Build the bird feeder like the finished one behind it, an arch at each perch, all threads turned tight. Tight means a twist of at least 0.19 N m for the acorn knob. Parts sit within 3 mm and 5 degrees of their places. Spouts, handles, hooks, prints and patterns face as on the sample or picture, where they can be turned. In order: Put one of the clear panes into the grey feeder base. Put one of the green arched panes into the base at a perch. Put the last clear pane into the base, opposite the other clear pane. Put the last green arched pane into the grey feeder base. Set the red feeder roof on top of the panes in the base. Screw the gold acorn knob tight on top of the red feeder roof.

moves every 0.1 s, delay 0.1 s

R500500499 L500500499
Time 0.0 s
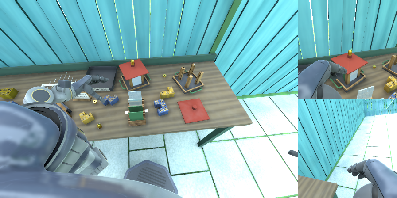C555 R623597268492569572599499512096t515488623i521606624m504606625r487607622l472604602e566632223 L446611340567573514505514401096t515512623i521394624m504394625r487393622l472396602e444632264 E519556

R500497499 L500497499
R499491499e500492500 L500491499e500492500
R499484498e497484501 L499484499e501483499
R500478498e499479500 L499479498e500479500
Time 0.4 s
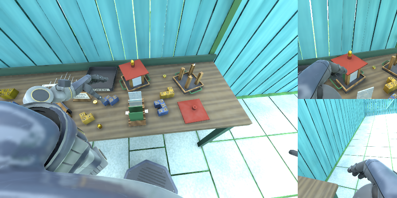C555 R623596268492569572599499512096t515488623i521606624m504606625r487607622l472604602e567633222 L446611340567573514504514401096t515512623i521394624m504394625r487393622l472396602e444633264 E519556

R500474499e507478498 L499474498e497479502
R500475499e507478499 L500474499e496479502
R499479499e501480500 L500479499e499480500
R499480499e500480500 L499480499e500480500
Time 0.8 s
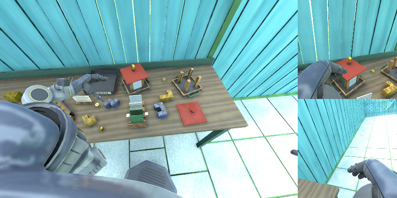C555 R623595268492569572599499512096t515488623i521606624m504606625r487607622l472604602e569632222 L446609340567573513504514401096t515512623i521394624m504394625r487393622l472396602e443633265 E519556

R500480499e498480500 L499480499e501480500
R500480498e498480500 L500480499e501479500
R499480498e499480500 L500480499e501480500
R499481499e498481501 L500481499e501480499
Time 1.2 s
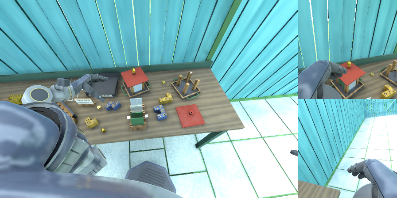C555 R623595268492569572599499512096t515488623i521606624m504606625r487607622l472604602e569632222 L446610340567573513504514401096t515512623i521394624m504394625r487393622l472396602e443633265 E519556

R500485499e491482502 L499485499e505481497
R500493499e491489502 L499493499e505488497
hold
hold
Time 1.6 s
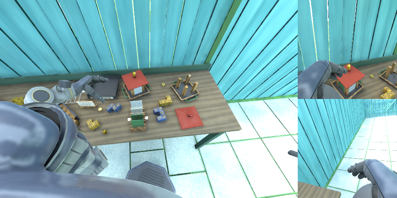C555 R623597268492569572599499512096t515488623i521606624m504606625r487607622l472604602e566632223 L446612341567573513504514401096t515512623i521394624m504394625r487393622l472396602e445632264 E519556

hold
hold
hold
B501497504
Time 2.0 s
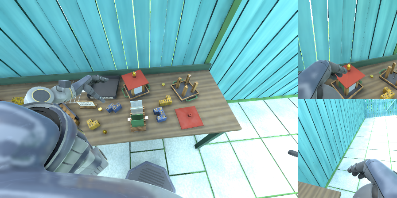C555 R623597268492569572599499512096t515488623i521606624m504606625r487607622l472604602e566632223 L446611341567573514504514401096t515512623i521394624m504394625r487393622l472396602e444632264 E519556

B504492513
B508484524
L503499499 B512477534
B515471544
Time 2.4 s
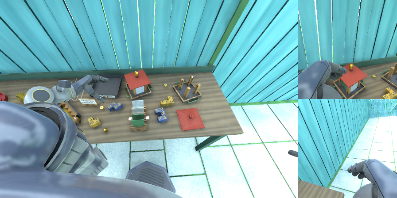C555 R624596268492569572599498512096t515488623i521606624m504606625r487607622l472604602e567632222 L447611341567573514505514401096t515512623i521394624m504394625r487393622l472396602e445632265 E519556

B518466552
B521462560
B524458566
B526455571
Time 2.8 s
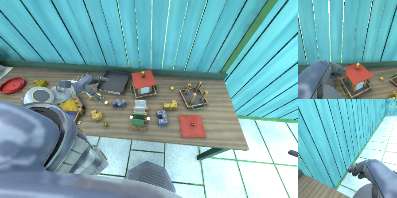C555 R623597268492569572599499512096t515488623i521606624m504606625r487607622l472604602e564632221 L446611341567573514504514401096t515512623i521394624m504394625r487393622l472396602e443632266 E519556

B527452575
R501500500 B528451577
B528451578
B528452577
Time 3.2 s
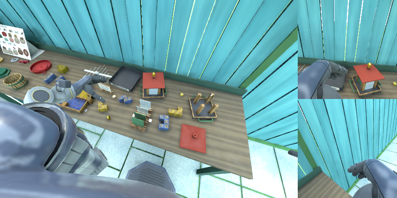C555 R623597268492569572599499512096t515488623i521606624m504606625r487607622l472604602e563632221 L446611341567573514505514401096t515512623i521394624m504394625r487393622l472396602e443632266 E519556

B527453574
B525455569
B523459564
B521463558
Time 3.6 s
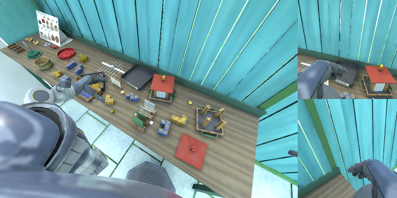C555 R623597268492569572599499512096t515488623i521606624m504606625r487607622l472604602e563632221 L446611340567573514505514401096t515512623i521394624m504394625r487393622l472396602e442632265 E519556

B518468551
B514473542
B510480531
B507486521
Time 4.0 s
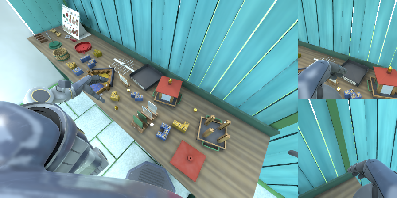C555 R623597268492569572599499512096t515488623i521606624m504606625r487607622l472604602e564632222 L446611340567573514505514401096t515512623i521394624m504394625r487393622l472396602e443632264 E519556

B503493511
hold
hold
hold
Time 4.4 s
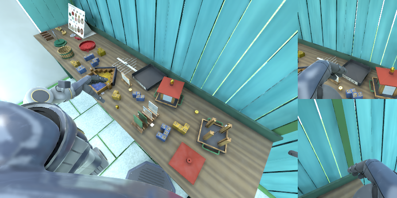C555 R623597267492569572599499512096t515488623i521606624m504606625r487607622l472604602e566632223 L446611340567573514505514401096t515512623i521394624m504394625r487393622l472396602e444632264 E519556

hold
hold
hold
hold
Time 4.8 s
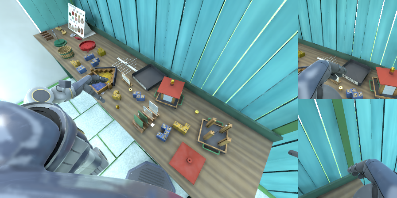C555 R623597268492569572599499512096t515488623i521606624m504606625r487607622l472604602e566632223 L446611340567573513504514401096t515512623i521394624m504394625r487393622l472396602e445632264 E519556

hold
hold
R499500499
R501501503501500501500
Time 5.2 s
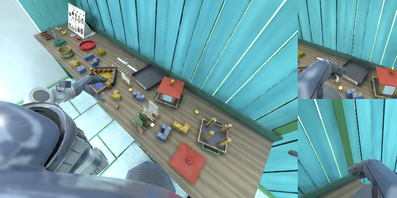C555 R623597268492569572599499512096t515488623i521606624m504606625r487607622l472604602e566632223 L446611340567573514504514401096t515512623i521394624m504394625r487393622l472396602e445632264 E519556

R502504509501500503500
R503507516502500504500
R503511523502500505500
R503514529502500506500
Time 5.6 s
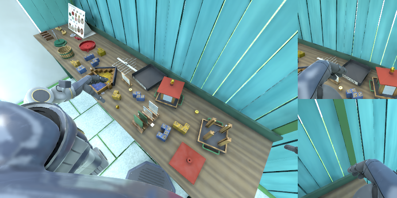C555 R624599273489566574599503512096t515488623i521606624m504606625r487607622l472604602e566632223 L446611340567573514504514401096t515512623i521394624m504394625r487393622l472396602e444632264 E519556

R500518536502500506500
R496522543501500507500
R490527548500499507500
R484530553499498505500
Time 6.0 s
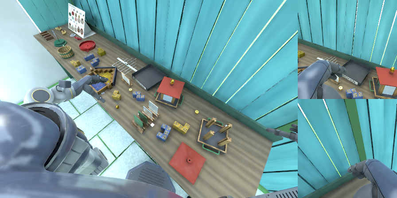C555 R624608291481564575598514513096t515488623i521606624m504606625r487607622l472604602e563632225 L446611340567573514505514401096t515512623i521394624m504394625r487393622l472396602e445632264 E519556

R475533556499497504500
R467534556499496502500
R459534555500496500500
R451532552501494498500
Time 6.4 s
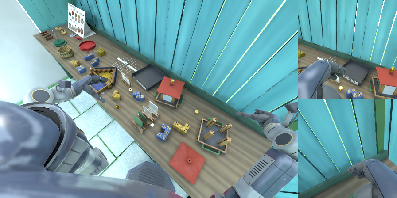C555 R612623316474564572597519518096t515488623i521606624m504606625r487607622l472604602e559633226 L446611340567573514504514401096t515512623i521394624m504394625r487393622l472396602e444632264 E519556

R442531548502492496500
R434529543503490495500
R426527536503487495500
R421525527504485495500
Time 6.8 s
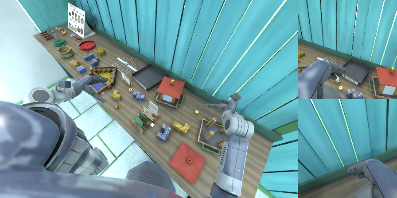C555 R585637337468564570594512532096t515488623i521606624m504606625r487607622l472604602e554633224 L446611340567573514505514401096t515512623i521394624m504394625r487393622l472396602e445632264 E519556

R419523519505484495500
R420520510506484496500
R424517503506484497500
R432513497506485498500e501499493
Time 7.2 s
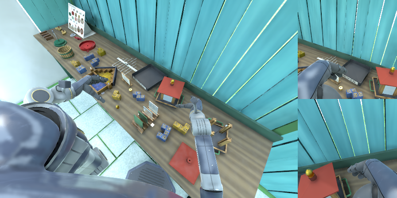C555 R549647345456562565584503554096t515488623i521606624m504606625r487607622l472604602e552633220 L446611340567573514505514401096t515512623i521394624m504394625r487393622l472396602e445632264 E519556

R443510494505487499500
R450509492505487500500
R465506492504491500500
R478503493502494500500
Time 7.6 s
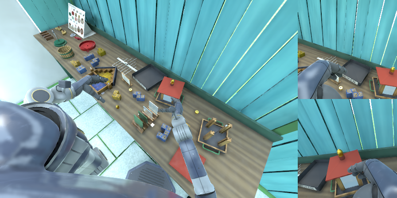C555 R525651343445558560572497569096t515488623i521606624m504606625r487607622l472604602e552632218 L446611340567573513504514401096t515512623i521394624m504394625r487393622l472396602e445632264 E519556

R488502495501496501500
R496500498
hold
hold
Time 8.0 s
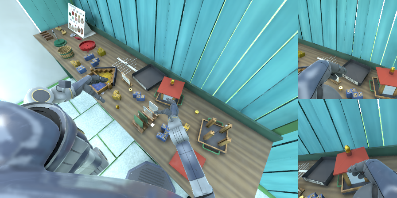C555 R520652342442557558569496573096t515488623i521606624m504606625r487607622l472604602e552632217 L446611340567573513504514401096t515512623i521394624m504394625r487393622l472396602e445632264 E519556

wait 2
R501499498
hold
R501499498
hold
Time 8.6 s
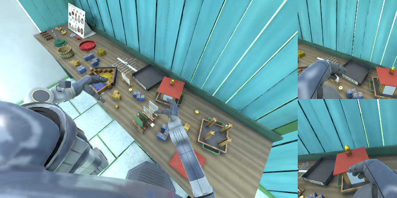C555 R520652341442557558569496572096t515488623i521606624m504606625r487607622l472604602e552632217 L446611340567573513505514401096t515512623i521394624m504394625r487393622l472396602e445632264 E519556

hold
R481510506t500501501i500499501m500498500r500498500l500499501
R460522513t500510501i500490501m500490500r500490500l500493504
R455527515t500511501i500487501m500488500r500488500l500492504
R459526513t500515501i500487500m500488500r500488500l501492504e510497546
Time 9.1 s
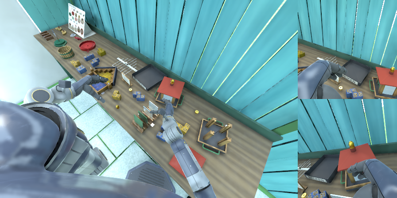C555 R511657345442557558569496573096t515491624i521602625m504603625r488603622l472602603e556633225 L446611340567573514505514401096t515512623i521394624m504394625r487393622l472396602e445632264 E519556

R472522508t500513500i500488500m500488500r500488500l501491504
R486516502t500513500i500488500m500488500r500488500l500492503
R497508499t500512500i500487500m500488500r500488500l500490502
R500502498t500512500i500488500m500488500r500488500l500487501
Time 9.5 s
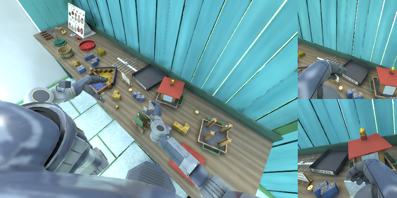C555 R499667349442557558569496572063t515508624i521585625m504587625r488587622l473591609e559632239 L446611340567573513505514401096t515512623i521394624m504394625r487393622l472396602e445632263 E519556

Rt500510500i500488500m500488500r500488500l500489500
R501500499t500509500i500488500m500488500r500488500l500490499
Rt500509500i500490500m500488500r500488500l500490500
Rt500509500i500495500m500495500r500495500l500489500
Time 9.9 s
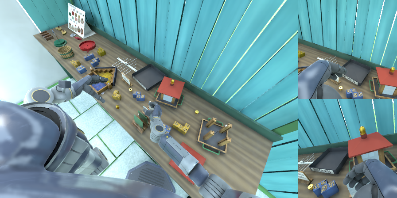C555 R498667349442557558569496572035t515521624i521570625m504572625r488572622l472576609e559632240 L446611340567573514505514401096t515512623i521394624m504394625r487393622l472396602e445632264 E519556

Rt500503500i500497500m500495500r500496500l500495500
Rt500504500r500498500l500496500
R501500498t500502499i500497499r500496500l500497500
R500505499t500502500i500498500m500497500
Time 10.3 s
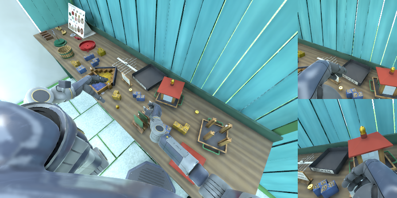C555 R498668349442557558569496572021t515528625i521564625m504564626r488565622l472567609e559632239 L446611340567573513504514401096t515512623i521394624m504394625r487393622l472396602e445632264 E519556

R500512499t500502500m500499500
R500518499t500506499i500497500m500498499
R500522499t500501500i500499500m500499500
R500519499500501500500t500504499i500498499m500498499
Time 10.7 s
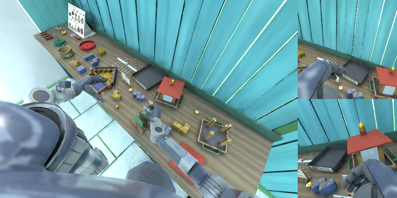C555 R498673349442557558569496572015t515531624i521561625m504562625r488562622l472564609e558631241 L446611340567573513505514401096t515512623i521394624m504394625r487393622l472396602e445632264 E519556

R500512499t500499500i500501500m500500501
R501506499
Rt500499501
hold
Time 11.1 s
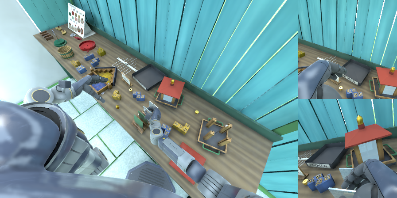C555 R498679349442557559569496572013t515533624i521561625m504561626r488562622l472564609e558631243 L446611340567573513505514401096t515512623i521394624m504394625r487393622l472396602e445632264 E519556

Rm500500499
Rt500504500i500498500m500497500r500498500l500504500
Rt502512496i501495498m500495498l500505500
Rt502512496i501495498m500495498l500505500
Rt502512496i500495498m500495498l500505500
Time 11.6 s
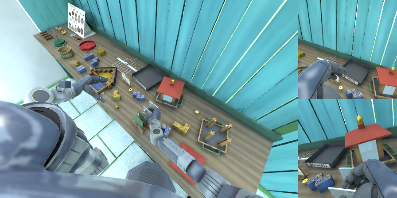C555 R498679349442557559569496572008t516536624i521559625m504559625r488561622l472567609e558631243 L446611340567573513505514401096t515512623i521394624m504394625r487393622l472396602e445632264 E519556

Rt501511496i499495498m500495498l500505500
Rt501512495l500505500
Rm501495497l500505500
hold
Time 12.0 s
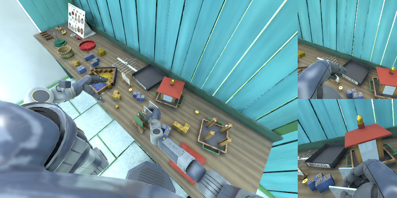C555 R498679349442557559569496572000t516542622i521557624m504557624r488560622l472573609e558631243 L446611340567573513505514401096t515512623i521394624m504394625r487393622l472396602e445632264 E519556

hold
hold
R500491499
R502481496
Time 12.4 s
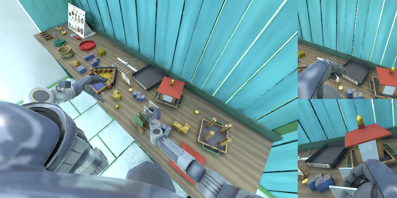C555 R498679349442557559569496572000t517543622i521557624m505557624r488560622l472577609e558631243 L446611340567573513505514401096t515512623i521394624m504394625r487393622l472396602e445632264 E519556

R509474486500504500500
R518471474500508499500
R525473464501512499500
R527478462501515499500
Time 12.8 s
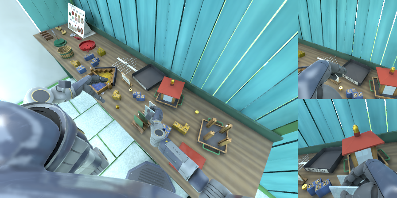C555 R502669343446558562573496568000t517543621i521558624m505557624r488560622l472577609e558633232 L446611340567573513504514401096t515512623i521394624m504394625r487393622l472396602e445632263 E519556

R518488476501511500500
R507496492
hold
R500501500500500500500
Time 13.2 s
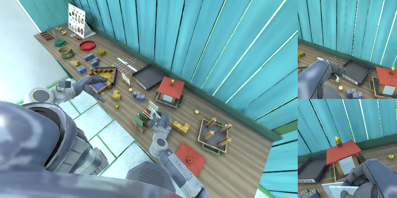C555 R510663334457557570583495556000t517543621i521558624m505557624r488560622l472577609e556633220 L446611341567573514505514401096t515512623i521394624m504394625r487393622l472396602e445632265 E519556

R501500500
R512496502500504499500
R540488507501514498500
R577479511502526498500
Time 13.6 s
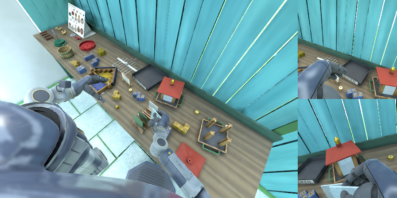C555 R512663334459558570584494554000t517543621i521558624m505557624r488560622l472577609e556633220 L446611340567573513504514401096t515512623i521394624m504394625r487393622l472396602e445632264 E519556

R608472506502537497500
R626468490501544497500
R626466471501546498500
R609470456500543498500
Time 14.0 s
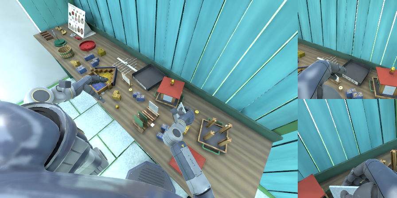C555 R557651336502557582599490505000t517543621i521558624m505557624r488560622l472577609e554633219 L446611340567573513505514401096t515512623i521394624m504394625r487393622l472396602e445632264 E519556

R580477455500535499500
R547485467500523500500
R520493484500511499500
hold
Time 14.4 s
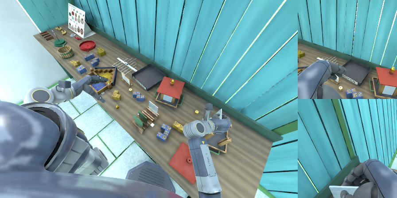C555 R594641319542557571589489456000t517543621i521558624m505557624r488560622l472577609e552633219 L446611340567573514504514401096t515512623i521394624m504394625r487393622l472396602e445632264 E519556

hold
hold
hold
hold
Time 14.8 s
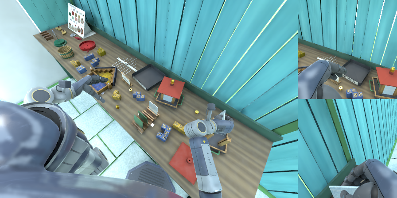C555 R596641318545557569588488453000t517543621i521558624m505557624r488560622l472577609e552633219 L446611340567573513505514401096t515512623i521394624m504394625r487393622l472396602e445632264 E519556

hold
R499500498
hold
hold
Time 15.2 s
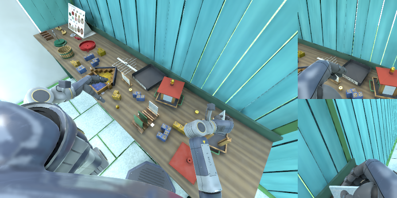C555 R596641318545557569588488453000t517543621i521558624m505557624r488560622l472577609e552633219 L446611340567573514504514401096t515512623i521394624m504394625r487393622l472396602e445632264 E519556

hold
R506504501
R511508503500501500500
R508506502
